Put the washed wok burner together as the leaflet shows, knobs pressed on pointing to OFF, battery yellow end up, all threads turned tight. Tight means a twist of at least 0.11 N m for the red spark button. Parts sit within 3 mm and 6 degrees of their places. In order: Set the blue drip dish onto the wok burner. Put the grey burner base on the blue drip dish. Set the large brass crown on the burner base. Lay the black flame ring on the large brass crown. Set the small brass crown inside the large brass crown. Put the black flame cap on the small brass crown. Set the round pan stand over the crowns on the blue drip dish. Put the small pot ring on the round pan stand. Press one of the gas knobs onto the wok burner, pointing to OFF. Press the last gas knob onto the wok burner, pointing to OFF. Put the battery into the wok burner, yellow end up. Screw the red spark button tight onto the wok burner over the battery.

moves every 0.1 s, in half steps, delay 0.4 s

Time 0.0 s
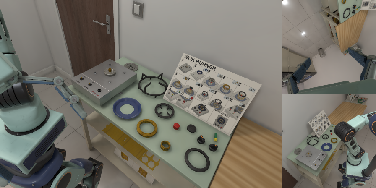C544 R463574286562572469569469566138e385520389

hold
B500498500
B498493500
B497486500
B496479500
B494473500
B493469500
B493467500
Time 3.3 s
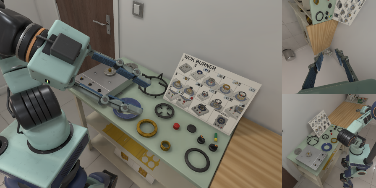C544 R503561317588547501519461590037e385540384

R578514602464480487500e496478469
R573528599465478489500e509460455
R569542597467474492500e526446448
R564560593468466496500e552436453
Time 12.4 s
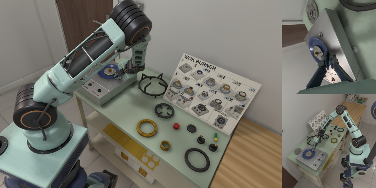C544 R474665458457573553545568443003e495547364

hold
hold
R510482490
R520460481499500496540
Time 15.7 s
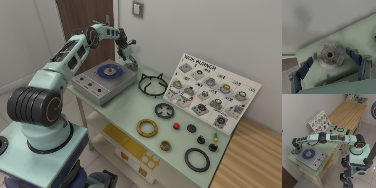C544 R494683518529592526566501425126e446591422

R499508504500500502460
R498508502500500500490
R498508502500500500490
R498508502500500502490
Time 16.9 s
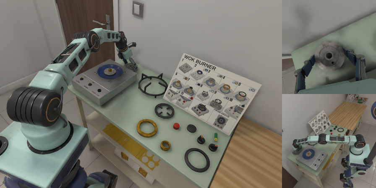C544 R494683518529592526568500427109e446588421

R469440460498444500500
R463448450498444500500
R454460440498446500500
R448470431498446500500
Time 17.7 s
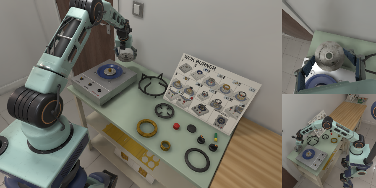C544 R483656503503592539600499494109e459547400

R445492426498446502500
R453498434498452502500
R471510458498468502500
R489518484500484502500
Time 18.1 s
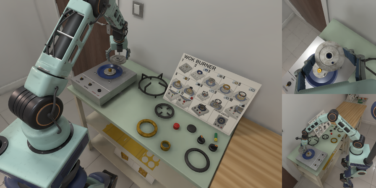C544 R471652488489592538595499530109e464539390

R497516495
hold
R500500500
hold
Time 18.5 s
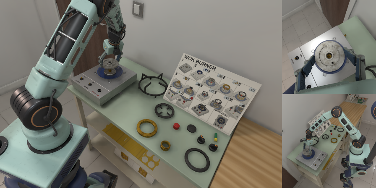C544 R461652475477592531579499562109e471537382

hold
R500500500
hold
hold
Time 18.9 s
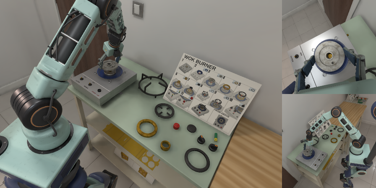C544 R460654475476592531578500562109e471537382

hold
R503508496500498500500
R503518494
R503524494500498502500
R502524498
R502530500
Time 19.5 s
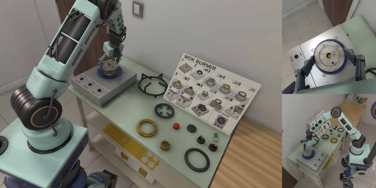C544 R460654475476592531578500562109e471537382

R500532500
R500522498
hold
hold
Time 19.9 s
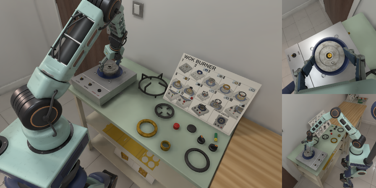C544 R461660474474592531577501563109e474541384

R500502500
R500502500500500498511
hold
hold
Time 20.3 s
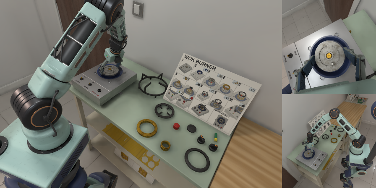C544 R461663474474592531577501563109e475542385

hold
hold
hold
R502476498498502500500
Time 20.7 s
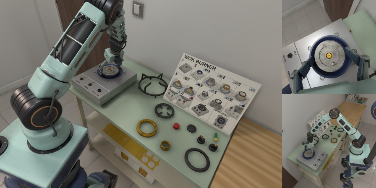C544 R461663474475592531577500563120e474542385

R506452491498506500504
R524456462498518500500
R544478431498530500500
R555494413498534500500
R556502409498534500500
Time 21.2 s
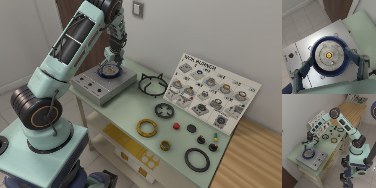C544 R462658473476592530579500562121e472539383

R556508409496532499500
R558512407496530499500
R558516407496530499500
R556516409496530499500
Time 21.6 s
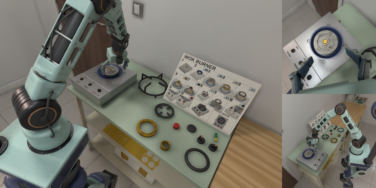C544 R472656456484593534591500541124e470529370

R556516407496530499500
R556516407496530499500
R558516407496530499500
R558514409496530499500
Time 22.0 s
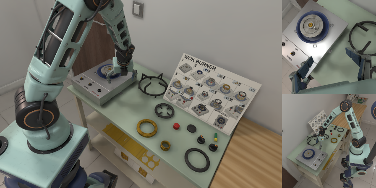C544 R485659435493593535598500518124e470524359

R558516407496530501500
R556516407496530501500
R556518407496530499500
R556518409496530499500
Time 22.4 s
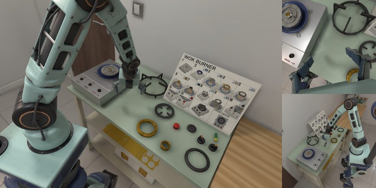C544 R497662415501594534600500495124e472522349

R554522410496530501500
R553526414496532501500
R543528433496528499500
R529526455496520499500
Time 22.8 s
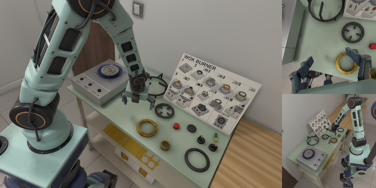C544 R509666394508595531596501472124e475523340

R512518478
R503506494498504500500
hold
hold
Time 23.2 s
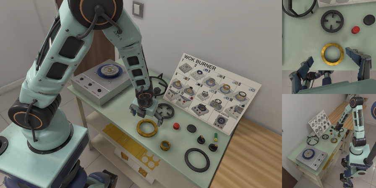C544 R519672379513595527588501453124e480526336

hold
R500528502
R501554504
R501558504
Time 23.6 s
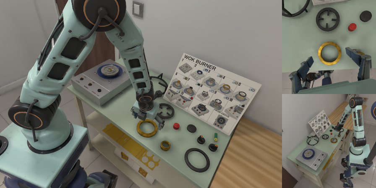C544 R519672379514596526588500452124e480526336

R500546502500500500460
R500526502500500498460
R500510500500500498460
R500500500500500500460
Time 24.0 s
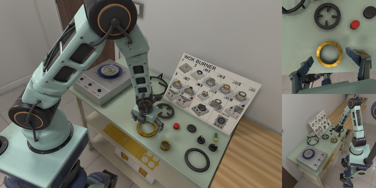C544 R519681379514596525588500452124e488532337

R502502500500500500490
R502502500500500500490
R502502500500500500490
hold
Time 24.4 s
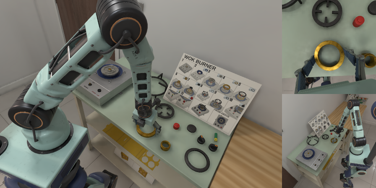C544 R519684379514596526588500452108e491535337

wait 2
R500478502500498500500
R497450506
R485430526500494498500
R468424549500490498500
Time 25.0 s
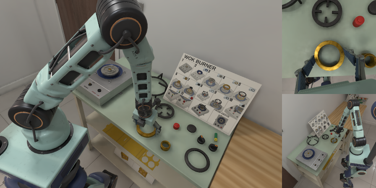C544 R519684379514596526588500452108e491535337

R457436567500490500500
R450450580500490500500
R447464586500490500500
R447472586500490500500
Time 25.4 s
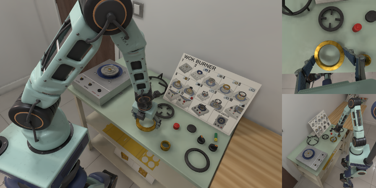C544 R516672385513596526590500456108e479525340

R445476587502492502500
R445480587502492502500
R444482589502492500500
R444482589502492498500
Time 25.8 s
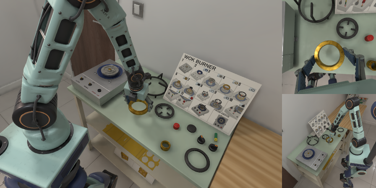C544 R505663403511596527593499462108e466520352

R442482589500490500500
R442480589500490500500
R444482589502492500500
R443482587502492500500
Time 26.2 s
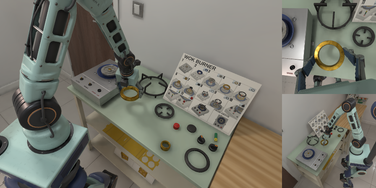C544 R494660420510596527594500467108e460520360

R443482587502490500500
R445482587502490500500
R445484587502492500500
R444486589502492500500
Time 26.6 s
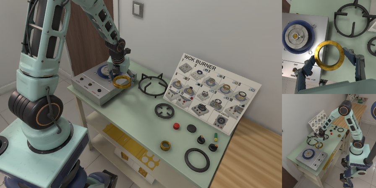C544 R480656442507596528597500474108e450521372

R445488587502492500500
R451492578502492500500
R468502549502494500500
R486512522502496500500
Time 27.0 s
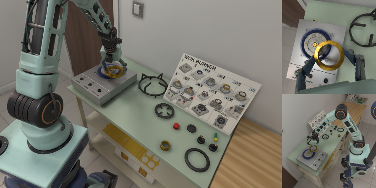C544 R468653462505596528598500481108e444525381

R497510506
R500504500
hold
hold
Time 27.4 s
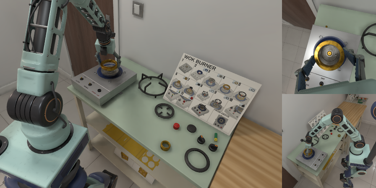C544 R461654473504596529599500485108e442530388

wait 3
R502514500
R504530499498500498500
R504532499
R500522500
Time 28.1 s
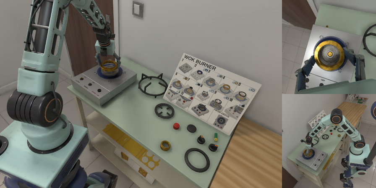C544 R461655473504596529599500485108e442530388

hold
R500500500
hold
hold
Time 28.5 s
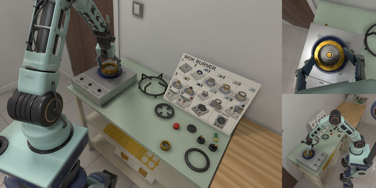C544 R461661473505596528599499485108e442533392

R500502498500500500511
hold
hold
hold
hold
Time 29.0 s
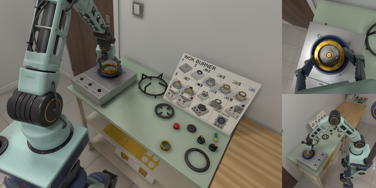C544 R461661474505596528599500485108e443533392

hold
R500476500500502500500
R505454493500504500511
R529456467502512500500
R555474437502520500500
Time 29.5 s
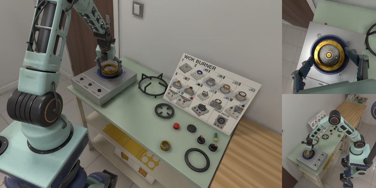C544 R461661473505596529599500485119e443533392

R567488425500522500500
R570498422500522500500
R570506422500522500500
R570510420500520500500
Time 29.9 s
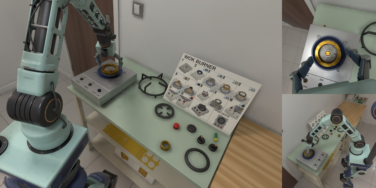C544 R466654468507595529598500479130e442527384

R570512420500520498500
R568512421500520498500
R568512421498520500500
R570512422498520500500
